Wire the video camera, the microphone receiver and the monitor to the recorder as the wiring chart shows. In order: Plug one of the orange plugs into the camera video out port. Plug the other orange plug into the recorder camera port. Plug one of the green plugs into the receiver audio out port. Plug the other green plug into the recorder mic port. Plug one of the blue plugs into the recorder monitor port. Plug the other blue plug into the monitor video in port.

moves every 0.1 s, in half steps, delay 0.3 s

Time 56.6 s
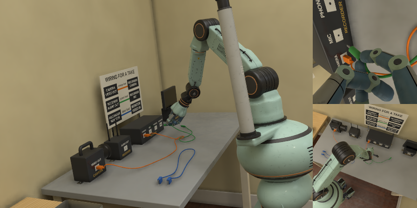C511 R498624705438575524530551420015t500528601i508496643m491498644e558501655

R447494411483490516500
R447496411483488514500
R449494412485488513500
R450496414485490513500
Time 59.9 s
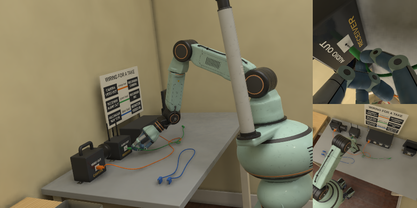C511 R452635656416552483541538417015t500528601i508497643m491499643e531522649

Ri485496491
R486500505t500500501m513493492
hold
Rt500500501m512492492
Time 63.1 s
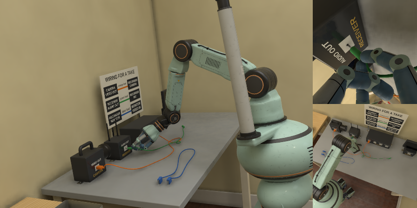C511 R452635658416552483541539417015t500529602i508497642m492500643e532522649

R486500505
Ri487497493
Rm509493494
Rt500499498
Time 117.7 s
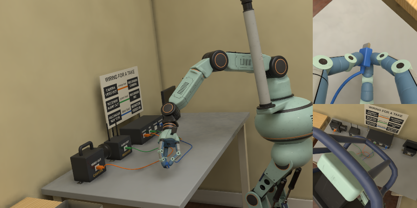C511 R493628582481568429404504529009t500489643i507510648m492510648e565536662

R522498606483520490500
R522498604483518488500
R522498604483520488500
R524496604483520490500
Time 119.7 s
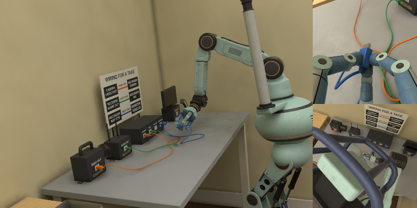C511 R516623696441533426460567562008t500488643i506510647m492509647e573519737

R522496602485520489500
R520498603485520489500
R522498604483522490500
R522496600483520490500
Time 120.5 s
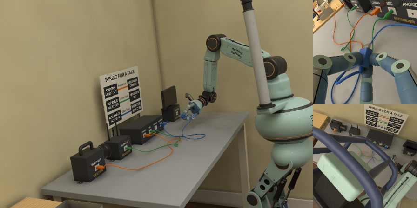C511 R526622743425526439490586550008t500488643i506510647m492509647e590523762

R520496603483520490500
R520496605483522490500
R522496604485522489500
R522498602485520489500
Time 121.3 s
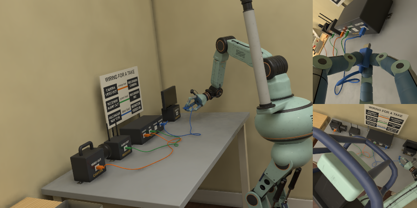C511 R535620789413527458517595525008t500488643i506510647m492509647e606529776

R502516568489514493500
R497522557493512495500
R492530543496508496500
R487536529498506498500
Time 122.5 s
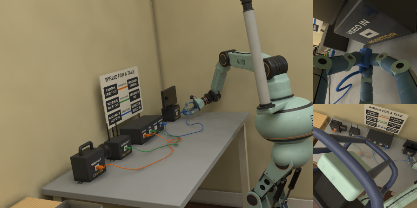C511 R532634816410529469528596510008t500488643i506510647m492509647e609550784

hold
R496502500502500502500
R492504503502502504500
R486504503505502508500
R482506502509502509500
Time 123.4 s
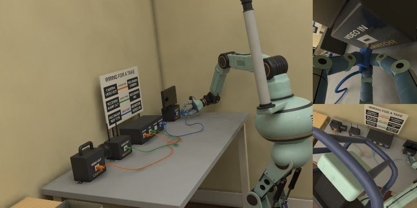C511 R528635817407525472522596515008t500488643i506510647m492509647e607553783

R489500495500502500500
R493500495
R493500495
R492500497
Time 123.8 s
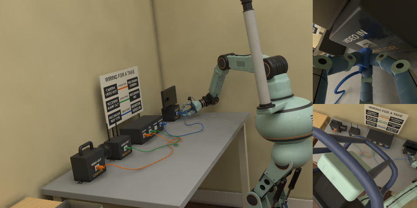C511 R526635817407524472521597515008t500488643i506510647m492509647e606555783

R494500499
R496500500
R492502505
R491502509
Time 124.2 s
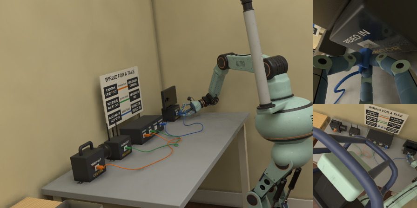C511 R525635816407524473521597515008t500488643i506510647m492509647e606554782

hold
hold
hold
R492502505
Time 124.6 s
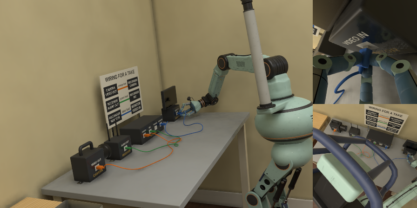C511 R525636817407524472520597515008t500488643i506510647m491509647e606555783

R488502505
R485500507
R483500508
R482502506
R485502507
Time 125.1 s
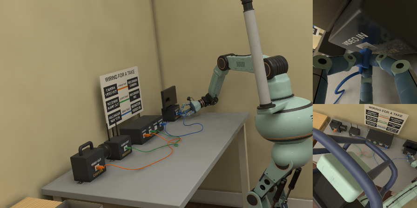C511 R524636817407524472520597515008t500488643i506510647m491509647e606556782

R483502508
R481502508
hold
R484502506
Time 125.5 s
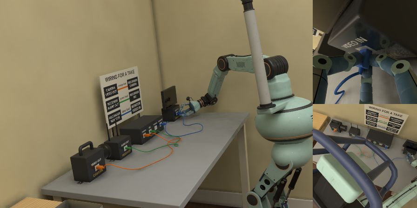C511 R523635818407524472520597515008t500488643i505510647m491509647e605557782

R488502503
R494502501
R498502498
R502502496
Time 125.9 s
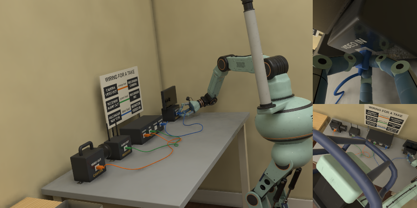C511 R523635818407524472520597515008t500488643i504510646m490509647e605557782

R502502496
hold
hold
Rt500491500i507504499m493504499
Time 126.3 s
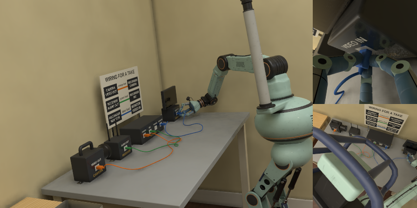C511 R523636817407524473520597515008t500488643i505510647m491508647e605556782

Rt500488499
Rt500489498i507504499m493504499
R502498500t500494501i509505500m493504501
Rt500500503i507501501m496501501
Rt500502504i505498502m498499501
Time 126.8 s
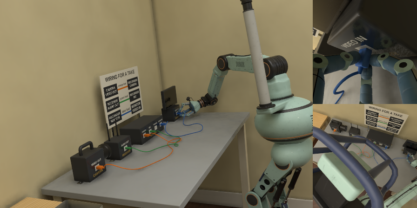C511 R523636817407524473521597515020t500479642i510513645m486511646e605556782

Ri502496501m500498500
Ri502495501
Ri503494501
Ri505494501
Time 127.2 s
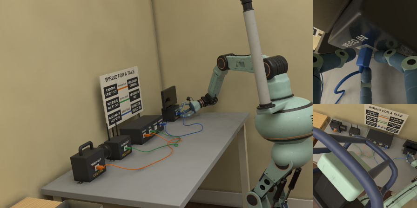C511 R524636817407524473521597515028t500477646i516514646m481512647e605555782

Ri506495500
Ri507496500
R498498500502498500500i508498500
R502498504508498497500i508500501
R507496507517500492500i508501502
R513496513531500485500i506503503
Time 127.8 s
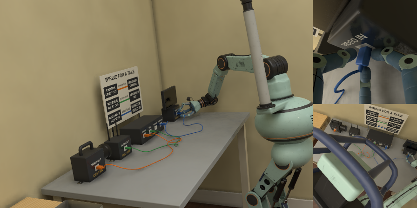C511 R524636817407525473521597515026t500478646i518509646m482511647e605555782

R520494518542500480500i503505503
R524486518548500477500i499506503
R526478516550500475500i495502500m500499500
R527466511552498473500t500499500i495498498
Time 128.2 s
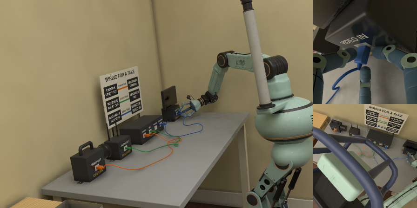C511 R526636819409536478528591531030t500478646i522511647m482511647e606545781

R527454505550498473500i497496498
R526440500546500476500
R529430491540500478500i500498499
R536426482531500483500
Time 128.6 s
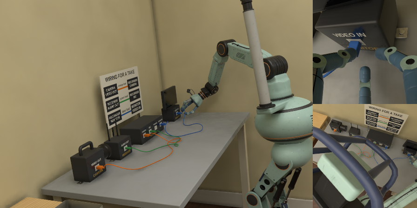C511 R532630823418557496543566562028t500478646i519513648m482511647e607525775

R540426474521500488500
R545426468
R549428461502500498500
R551428461
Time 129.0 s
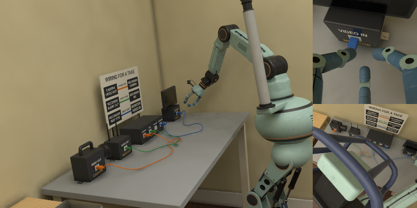C511 R540615821427567514551540577027t500477646i518510647m482510647e611504762

R545436464
R533452471
R520468482
R507484493
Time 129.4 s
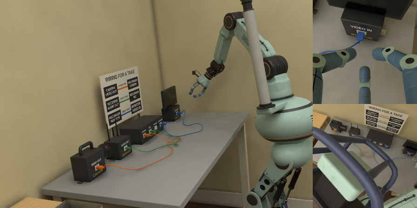C511 R551600812428568516552536578027t500477646i518510647m482510647e619489751

R502496498
hold
hold
Rt500486501i510506500m491506500
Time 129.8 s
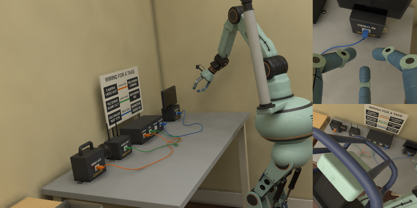C511 R555594809428568516552536578027t500477646i518510647m482510647e621486747

Rt500480501i512507501m488507501
Rt500480501i512507501m488507501
Rt500481500i513508501m487507501
Rt500487499i513507500m487507500
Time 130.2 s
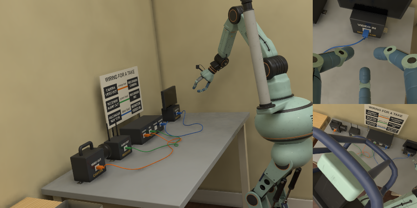C511 R555594809428568516551537577046t500465647i525515647m475514647e621486747

Ri512507499m488507499
Ri511506499m489506499
Ri507504499m493504499
hold
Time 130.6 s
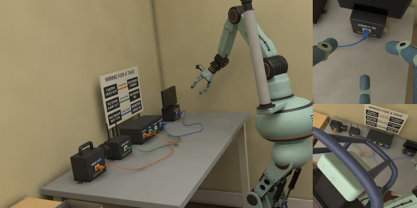C511 R555594809428568516551537577081t500446647i540523647m460523647e621486747

hold
hold
hold
hold
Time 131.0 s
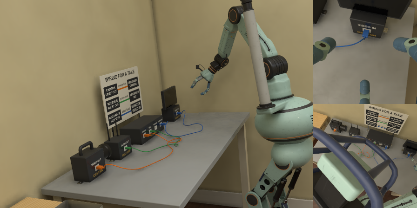C511 R555594809428568516551537577092t500446646i547527647m454527647e621486747

hold
hold
hold
hold
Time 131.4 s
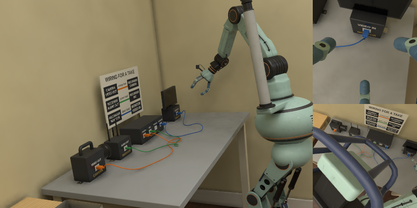C511 R555594809428568516551537577092t500446646i547527647m453527647e621486747

hold
hold
hold
hold
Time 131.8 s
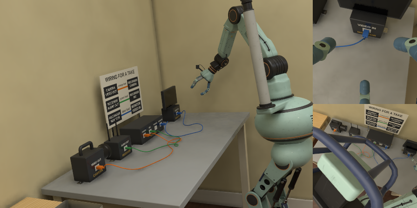C511 R555594809428568516551537577092t500446646i547527647m453527647e621486747

done
